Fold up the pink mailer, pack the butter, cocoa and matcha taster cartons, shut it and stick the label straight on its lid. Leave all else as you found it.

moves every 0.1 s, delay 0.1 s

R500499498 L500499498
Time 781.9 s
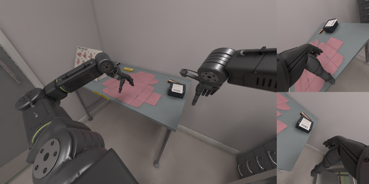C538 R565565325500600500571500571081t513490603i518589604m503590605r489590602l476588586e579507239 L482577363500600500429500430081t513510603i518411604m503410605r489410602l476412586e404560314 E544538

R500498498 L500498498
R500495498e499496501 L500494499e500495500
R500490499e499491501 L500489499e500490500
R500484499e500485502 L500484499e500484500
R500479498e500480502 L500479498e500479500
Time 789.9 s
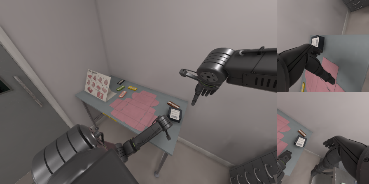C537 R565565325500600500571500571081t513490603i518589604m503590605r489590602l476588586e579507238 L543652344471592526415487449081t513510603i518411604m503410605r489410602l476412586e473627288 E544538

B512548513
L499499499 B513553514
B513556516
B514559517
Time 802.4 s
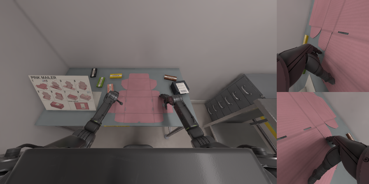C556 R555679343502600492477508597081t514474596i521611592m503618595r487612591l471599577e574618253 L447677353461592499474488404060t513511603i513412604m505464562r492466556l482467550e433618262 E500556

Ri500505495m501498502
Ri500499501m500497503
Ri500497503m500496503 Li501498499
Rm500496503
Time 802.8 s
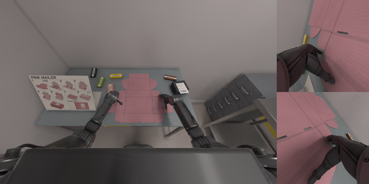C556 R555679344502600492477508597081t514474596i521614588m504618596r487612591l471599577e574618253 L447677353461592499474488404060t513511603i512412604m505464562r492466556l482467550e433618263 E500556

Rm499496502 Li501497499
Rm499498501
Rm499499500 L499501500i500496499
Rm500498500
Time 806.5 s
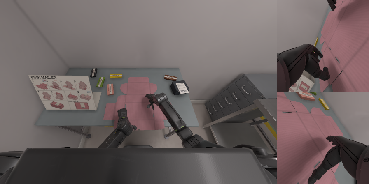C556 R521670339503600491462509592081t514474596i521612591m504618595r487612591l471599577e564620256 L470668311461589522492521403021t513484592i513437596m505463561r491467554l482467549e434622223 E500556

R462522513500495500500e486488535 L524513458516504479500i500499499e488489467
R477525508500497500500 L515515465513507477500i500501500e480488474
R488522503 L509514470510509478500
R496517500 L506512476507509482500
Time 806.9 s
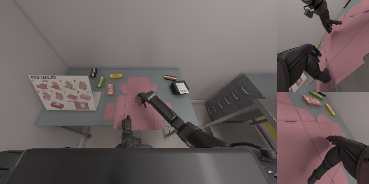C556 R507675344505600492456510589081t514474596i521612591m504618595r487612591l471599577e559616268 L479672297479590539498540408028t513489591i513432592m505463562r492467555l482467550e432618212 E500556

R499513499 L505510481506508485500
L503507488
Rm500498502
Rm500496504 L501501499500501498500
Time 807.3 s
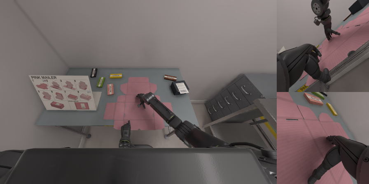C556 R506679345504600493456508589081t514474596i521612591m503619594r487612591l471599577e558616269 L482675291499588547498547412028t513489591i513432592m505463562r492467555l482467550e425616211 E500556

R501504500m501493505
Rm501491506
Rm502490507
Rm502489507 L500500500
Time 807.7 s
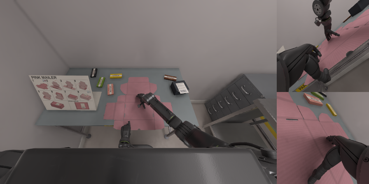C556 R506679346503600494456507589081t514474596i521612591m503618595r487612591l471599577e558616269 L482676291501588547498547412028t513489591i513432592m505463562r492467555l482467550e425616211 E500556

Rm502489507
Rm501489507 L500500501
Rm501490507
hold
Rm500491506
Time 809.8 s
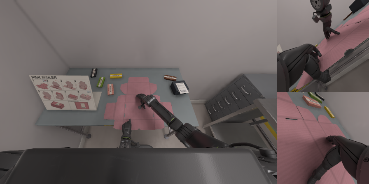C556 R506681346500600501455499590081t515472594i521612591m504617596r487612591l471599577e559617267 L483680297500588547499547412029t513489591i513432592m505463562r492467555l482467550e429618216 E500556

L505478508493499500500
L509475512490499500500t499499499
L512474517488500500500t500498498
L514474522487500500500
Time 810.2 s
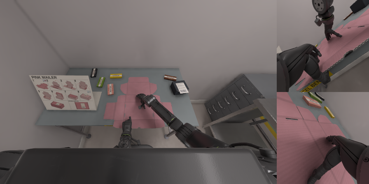C556 R506680346500600501455499589081t515473595i521612591m504618596r487612591l471599577e559617267 L484674299500591541500541409030t511491592i513433592m505463562r492467555l482467550e429618215 E500556

L515476527486500500500t503498498
L513481532486500500500t503498498
L509486535486501500500t503498498e509510541
L505491538488501500500e501508548
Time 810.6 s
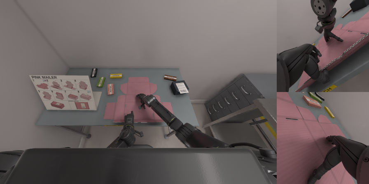C556 R506680346500600501455499589081t515473595i521612591m504618596r487612591l471599577e559617267 L488667306499596528500528404029t511489591i513433592m505463562r492467555l482467550e434621220 E500556

L502496539t503499499e498506547
L501502537e500503540
L500508534
L500511530
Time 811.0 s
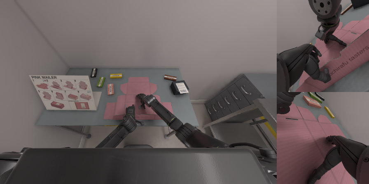C556 R506680346500600501455499589081t515473595i521612591m504618596r487612591l471599577e559617267 L489665317500598518499518402028t514489590i513433592m505463562r492467555l482467550e434623235 E500556

L500513524e502500521
L500511517t500499499e499500517
L499508511t499500499
L499501502
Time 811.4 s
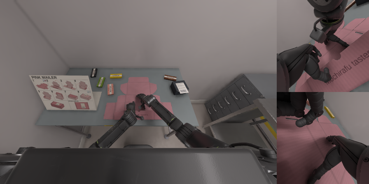C556 R506680346500600501455499589081t515473595i521612591m504618596r487612591l471599577e559617267 L489669325500598517499517402028t514488590i513433592m505463562r492467555l482467550e435623243 E500556

L499493491t499500499
L496489482
L490489477t498500499
L484492476
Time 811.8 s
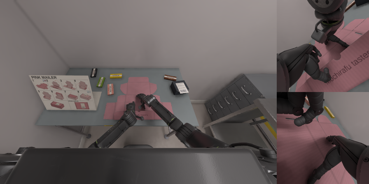C556 R506680346500600501455499589081t515473595i521612591m504618596r487612591l471599577e558617267 L489666322500598517499517402028t514488590i513433592m505463562r492467555l482467550e432623239 E500556

L481495477
R501510498 L474499476501499500500t499501500
R501506497 L463505471503499500500
R501494497 L451510470504500500500e454480467
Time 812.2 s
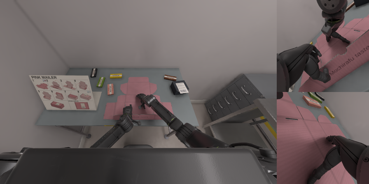C556 R506680346500600501455499589081t515473595i521612591m504618596r487612591l471599577e559617267 L482665314500598518500518402028t513488590i513433592m505463562r492467555l482467550e424620230 E500556

R501477498 L442512474t499501500e448475473
R501460496t499499500m499501498 L443511482t500501500
R502449492501501501500t496498499m498505495 L453508488500500500500t501500500
R505449483502501501500t497497498m499504496 L468505493
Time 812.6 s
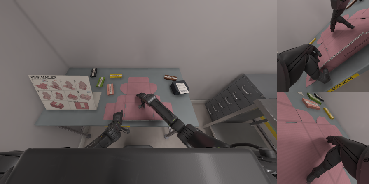C556 R507674345500600500455500589081t518477598i521612591m505614599r487612591l471599577e562617265 L466668306500598521499521402029t512489590i513433592m505463562r492467555l482467550e412614222 E500556

R510455472504502502500
R513461464506503503500 L494501498
R515467457506504503500
R513475461505503503500
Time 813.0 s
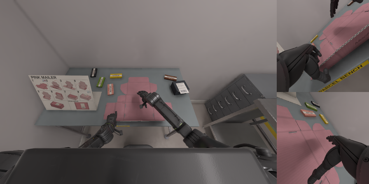C556 R509659338498600505457495590081t515474596i521612591m504618595r487612591l471599577e568619258 L458669304500598521499521402028t513489590i513433592m505463562r492467555l482467550e406610221 E500556

R508485474
hold
hold
hold
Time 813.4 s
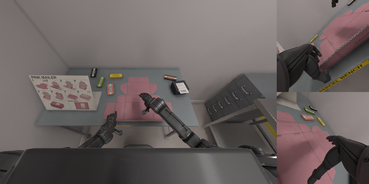C556 R511652329496599509460490591081t515474595i521612591m504618595r487612591l471599577e573619249 L458669305500598521500521402028t513489590i513433592m505463562r492467555l482467550e406610222 E500556

hold
hold
hold
R501500498 L501500497
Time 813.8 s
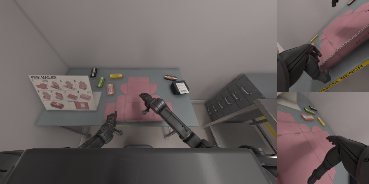C556 R511652328496599509460490591081t515474595i521612591m504618595r487612591l471599577e574619248 L458669304500598521500521402028t513489590i513433592m505463562r492467555l482467550e406610221 E500556

R502500498
hold
hold
hold
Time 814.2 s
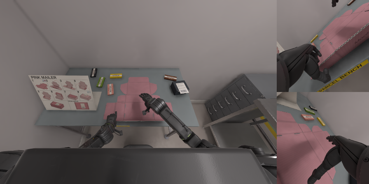C556 R512652328496599509460490591081t515474595i521612591m504618595r487612591l471599577e574619248 L458669304500598521500521402028t513489590i513433592m505463562r492467555l482467550e406610221 E500556

R500500499
hold
R500500498501500500500t498518508i498484510m500479509r503478511l504493506 L500499499
R498499489502501500500t498524509i497464515m500464510r503470512l506483512
R495499478503502501500t499524507i497464512m500465507r502471508l505482512
R492499464505504502500t500516503i499475505r501483502l503487507
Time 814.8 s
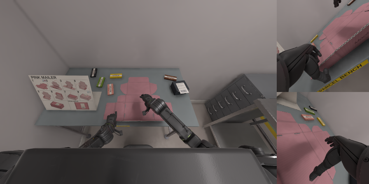C556 R512653327496599510460489591081t513487602i519596601m504598604r489594600l474592583e574619247 L458669304500598521500521402028t513489590i513433592m505463562r492467555l482467550e406610221 E500556

R489500453506504502500t500510501i500485501m500489500r500488500l501493503
R488501447509505502500t500505499i500495500m500489500r500488500l501492502
R487503445511504500500t500505499i500496500m500488500r500490500l500490502e493497440
R489506450513504499500t500507499i500497499m500495500r500495500l500492501
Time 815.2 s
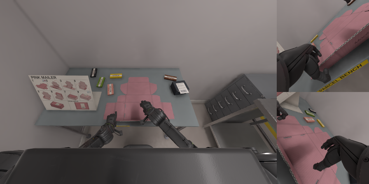C556 R508652314494598517464482592054t513505605i518568606m504574605r490572602l477577591e572621233 L458669304500598521500521402028t513489590i513433592m505463562r492467555l482467550e406610221 E500556

R491509456514503497500t500504500i500499500r500497500l500495500
R493510464513503496500t500507500i500494500m500497500
R494509472511502496500t500501500i500499500m500498500r500499500
R496506482t500505500i500497500
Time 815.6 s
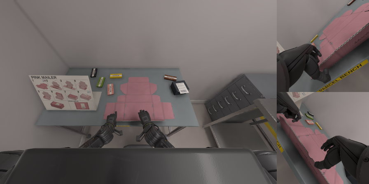C556 R505655300498595531468470590043t513511605i518566605m504568605r490566602l477568592e569618214 L458669304500598521500521402028t513489590i513433592m505463562r492467555l482467550e406610221 E500556

R498503491504500499500t500501500i500502500
hold
Rt500499500 L501500500
hold
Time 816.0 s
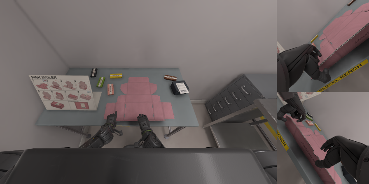C556 R504656296500593537468465588039t513514605i518565605m504566605r490566602l477568591e567617208 L458669304500598521500521402028t513489590i513433592m505463562r492467555l482467550e406610221 E500556

hold
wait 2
R500500501
hold
hold
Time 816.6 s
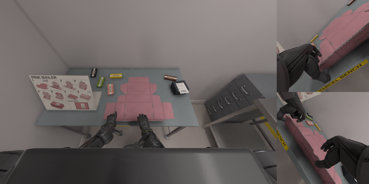C556 R504656296500593538468464588040t513513605i518565605m504566605r490566602l477568591e566617208 L458669304500598521500521402028t513489590i513433592m505463562r492467555l482467550e406610221 E500556

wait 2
Le503501497
Le511504488
Le520506481
Le521506480
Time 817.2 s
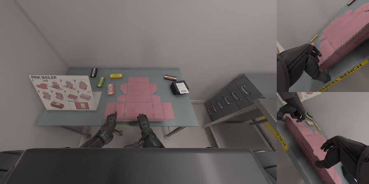C556 R504656296500593538468464588040t513513605i518565605m504566605r490566602l477568591e566617208 L458669304500598521500521402028t513489590i513433592m505463562r492467555l482467550e409611218 E500556

hold
hold
hold
hold
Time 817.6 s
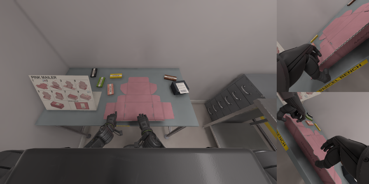C556 R504656296500593538468464588040t513513605i518565605m504566605r490566602l477568591e566617208 L458669304500598521499521402028t513489590i513433592m505463562r492467555l482467550e412612215 E500556

R501505502t500502500i500498500m500498500r500498500l500497500
R501510504t500505500i500495500m500495500r500495500l500494500
R501517507l500494500
R500522509t500505500i500495500m500495500r500495500l500494500
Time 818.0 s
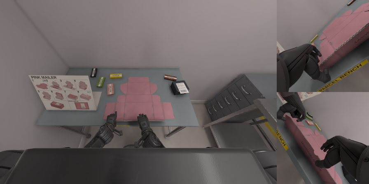C556 R504657297500593538468464588037t513515605i518563605m504564605r490564602l477565591e566617208 L458669304500598521500521402028t513489590i513433592m505463562r492467555l482467550e412612215 E500556

R500523510t500504500i500495500m500495500r500495500l500495500
R500522509t500504500i500495500m500495500r500495500l500495500 L500500499
R500518508t500505500i500495500m500495500r500495500l500495500
R501515506t500505500i500495500m500495500r500495500l500495500
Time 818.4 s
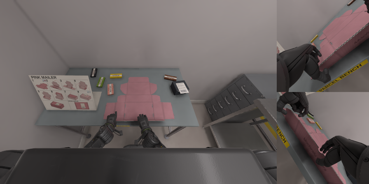C556 R504665300500593538468464588025t513520605i518557605m504558605r490558602l477558592e564618211 L458669304500598521500521402028t513489590i513433592m505463562r492467555l482467550e412612215 E500556

R501509503t500505500i500495500m500495500r500495500l500495500e500502506 L501501499
Rt500505500i500495500m500495500r500495500l500495500
Rt500505500i500495500m500495500r500495500l500495500
Rt499505500i500495500m500495500r500495500l500495500
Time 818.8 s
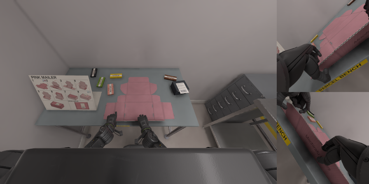C556 R504669301500593538468464588011t513527605i518550606m504551605r490551602l477551592e564619213 L458669304500598521500521402028t513489590i513433592m505463562r492467555l482467550e412612215 E500556

Rt499505500i500494500m500495500r500495500l500495500
Rt500506500i500494500m500495500r500495500l500495500
Rt500503500i500498500m500495500r500495500
R501500501499500500500t501511496i499493497m500498499r500495500l501496500
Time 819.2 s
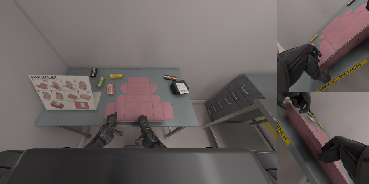C556 R504669301500593538468464588003t512531605i518546606m504545605r490545602l476545592e564619213 L458669304500598521500521402028t513489590i513433592m505463562r492467555l482467550e412612215 E500556

R501501505493500500500t502522490i499487494m500497497
R501502509486500500500t504530484i499484492m500496496 L500499501
R500502512480500500500 L500496507
R500502512479500499500t503530485i498481491m500495498r500497500l500498500 L500493515
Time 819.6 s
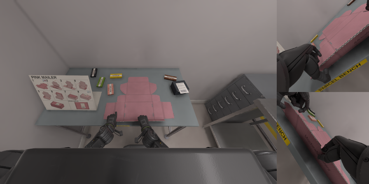C556 R504669303500595532468470590000t514533604i518545606m504541603r490541602l477542592e565620216 L458669304500598521500521402028t513489590i513433592m505463562r492467555l482467550e412612215 E500556

R500502509484500499500t503528486 L500492520
L501492523
L503492524
R499504500498499500500 L506492524
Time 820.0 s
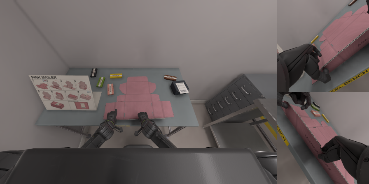C556 R504669305500599514468487594000t514533604i518545606m503541603r489538603l477540592e565622225 L458667309500598521500521402028t513489590i513433592m505463562r492467555l482467550e412613219 E500556

L510492523
L514492521500502500500
L520493518500509500500
L525494515500517500500
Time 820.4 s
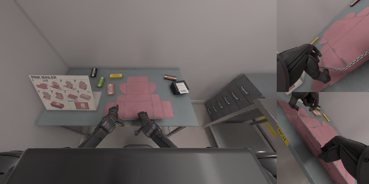C556 R504669305500599513468488594000t514534604i518545606m503541603r489538603l477540592e566622226 L461665317500598521499521402029t513489591i513433592m505463562r492467555l482467550e414616226 E500556

Rt501528486 L528496510500524500500
L531497506500528500500
L531499501500530500500
L531500497499530499500
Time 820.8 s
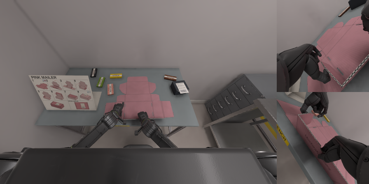C556 R504669305500599513468488594000t514533605i518545606m503541603r489538603l477540592e566622226 L471663321505598521472521406029t512489591i513433592m505463562r492467555l482467550e410615238 E500556

L530502492499530499500
L528503487499529499500
L525504484500528499500
L521505482499526499500t501500500
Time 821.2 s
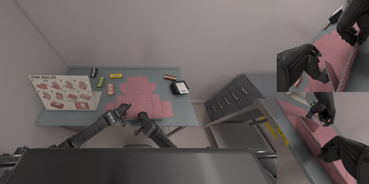C556 R504669305500599513468488594000t514533605i518545606m503541603r489538602l477540592e566622226 L482664318511598517443521421029t512489590i513433592m505463562r492467555l482467550e404611248 E500556

L517505481499519500500
Rt500529485 L512506482499512500500t502500500
L508505485
L505504487
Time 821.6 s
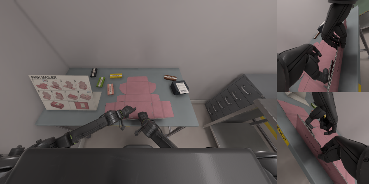C556 R504669305500599513468488594000t514533605i518545606m503541603r490538602l477540592e566622226 L487665313515598515428521434028t512489590i513433592m505463562r492467555l482467550e403609252 E500556

L504503490t503500500
Rr501496498 L502501495500499499500t504500500
R500503500 L497493506500496499500
L490484518500493499500t506501500e495495506
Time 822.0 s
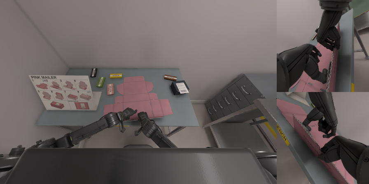C556 R504669305500599513468488594000t513533605i518544606m503542603r489538603l477540592e566622225 L488666309515598514426520436028t510488590i513433592m505463562r492467555l482467550e403609251 E500556

L480474529500490500500
L471469536500488500500t503501500
L463474541500487501500t501501500
L458482544500488501500t498500500
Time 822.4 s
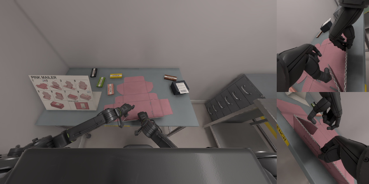C556 R504669305500599513468488594000t513533605i518544606m503542603r489538603l477540592e566622226 L483659317514598515433520429029t516489590i513433592m505463562r492467555l482467550e400606254 E500556

L455491545499490501500t497500500
R500503499 L455496546499491501500
R500499500498500500500 L456500548
R500493500497500500500 L460503550500496500500
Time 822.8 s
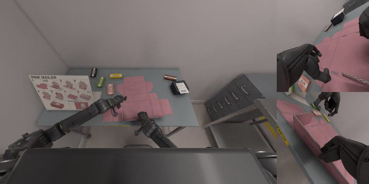C556 R504669305500599513468488594000t513533605i518544606m503542603r489538603l477540592e566622226 L467655334511598515443519420029t513489591i513433592m505463562r492467555l482467550e395599261 E500556

R500485501496501501500 L467509553502501499500
R501477501496501501500 L474514553503504498500
R501476501495500501500t499529485m501494497 L482517544504507498500
R501477501495500501500 L487518534504507498500
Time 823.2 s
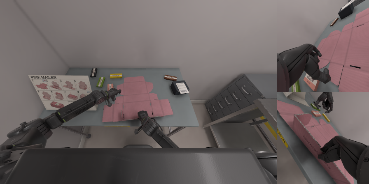C556 R504665305499600509468491594000t513533605i518544606m503541603r489538603l477540592e566622226 L458658349513598516442520421029t513489591i513433592m505463562r492467555l482467550e395595269 E500556

R501479501496500501500 L490519525503506499500
R501479501496500501500 L491522518502505500500e518501519
R501480501496500501500 L494522510502505501500e521516505
R501482501 L498517503501504500500e516518498
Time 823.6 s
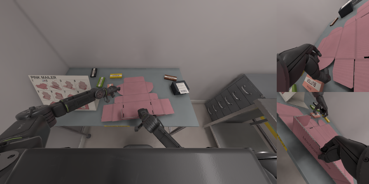C556 R504657305498600503468496595000t512533605i518544606m504541604r489538603l477540592e566622229 L453666360516597518436524427029t513489591i513433592m505463562r492467555l482467550e401591280 E500556

R501486500497500500500
R500491500
hold
L501500499
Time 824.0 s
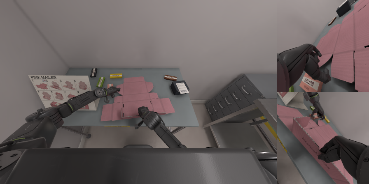C556 R504653306498600500468499595000t512533605i518544606m504541604r489538603l477540592e565622231 L453669360517597518434524429029t513489591i513433592m505463562r492467555l482467550e403594280 E500556

hold
hold
hold
Le502503498
Le504508494
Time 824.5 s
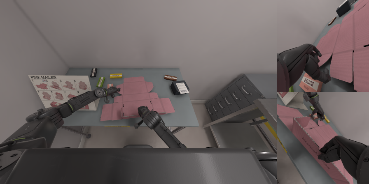C556 R504652306498600500468499595000t512533605i518544606m504541604r489538603l477540592e565622231 L453669360516597518434524429029t513489591i513433592m505463562r492467555l482467550e403594279 E500556

Le507513490
L501499499e509516488
Le509516488
hold
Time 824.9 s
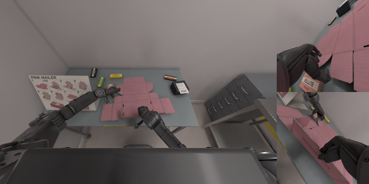C556 R504653306498600500468499595000t512533605i518544606m504541604r489538603l477540592e565622231 L453669361517597518434524429029t513489591i513433592m505463562r492467555l482467550e405598277 E500556

hold
L500499499
hold
hold
L495502493500497500500
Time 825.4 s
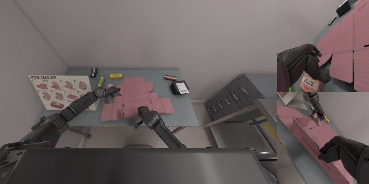C556 R504653306498600500468499595000t512533605i518544606m504541604r489538603l477540592e565622231 L453669360517597518434524429029t513489591i513433592m505463562r492467555l482467550e406600275 E500556

Rt501529485r501495497 L489505488500493500500
L484507484500491500500
L483508484501491500500
L489515487500493500500
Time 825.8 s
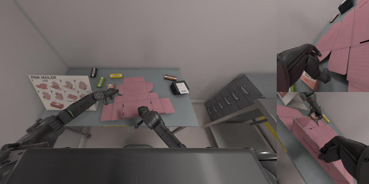C556 R504653306498600500468499595000t512533605i518544606m504541604r488538602l477540592e565622231 L448671357515597519441524423029t513489591i513433592m505463562r492467555l482467550e402600271 E500556

L497521491
L504522495
L510517499
L516510503
